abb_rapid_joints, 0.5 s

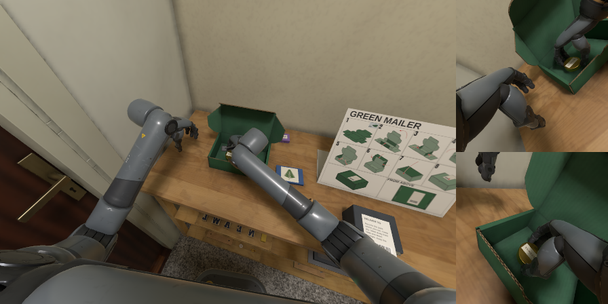R joints 32 13 -46 89 14 -65 47, 594 59 37, -3 18 -98, 97 25 1, 48, tips 17 14 123, 26 79 124, 6 78 124, -15 71 121. L joints 13 27 -7 117 32 -85 3, 562 236 127, -1 1 -100, -93 37 1, 69, tips 16 -4 124, 27 -89 125, 6 -90 125, -16 -90 121. Torso joints 685. Base. Head 8 50. Camera 126 11 615, 64 9 -77, 14 -99 0
T_ROB_R: MoveAbsJ [31.6,13.1,-46.5,89.1,13.8,-64.6,46.5], vmax, fine, tool0;
T_ROB_R: g_MoveTo 48.3;
T_ROB_R: Set_thumb [16.7,13.6,123.3];
T_ROB_R: Set_index [26.4,78.6,124.4];
T_ROB_R: Set_middle [5.6,78.3,124.3];
T_ROB_R: Set_ring [-14.8,71.4,120.6];
T_ROB_L: MoveAbsJ [12.7,27.1,-7.4,116.9,31.6,-85.3,3.0], vmax, fine, tool0;
T_ROB_L: g_MoveTo 69.3;
T_ROB_L: Set_thumb [16.3,-3.8,123.9];
T_ROB_L: Set_index [27.4,-89.4,125.1];
T_ROB_L: Set_middle [5.6,-89.8,124.9];
T_ROB_L: Set_ring [-16.5,-90.0,120.8];
Set_torso [685.2];
Set_base [0.0,0.0,0.0];
Set_head [8.1,50.1];

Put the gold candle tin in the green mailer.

T_ROB_R: MoveAbsJ [31.0,13.0,-46.8,87.9,13.2,-62.9,46.6], vmax, fine, tool0;
T_ROB_R: g_MoveTo 50.8;
T_ROB_R: Set_thumb [16.5,12.5,123.3];
T_ROB_R: Set_index [26.4,79.5,124.4];
T_ROB_R: Set_middle [5.6,79.3,124.3];
T_ROB_R: Set_ring [-14.8,73.4,120.5];
T_ROB_L: g_MoveTo 69.7;
T_ROB_L: Set_thumb [16.4,-3.5,123.9];
T_ROB_L: Set_index [27.1,-89.7,125.1];
T_ROB_L: Set_middle [5.6,-90.0,125.0];
T_ROB_L: Set_ring [-16.1,-90.3,120.8];
Set_head [8.2,50.0];
